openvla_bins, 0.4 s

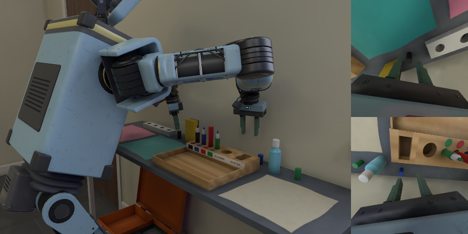R 283 55 1149, 9 93 37, -86 -11 50, 38. L 9 44 1501, 18 96 23, 1 -24 97, 38. Base. Camera 452, 0 -97 -23

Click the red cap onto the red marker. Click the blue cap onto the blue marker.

159 167 137 128 141 131 89 128 128 128 128 128 128 89 128 128 128
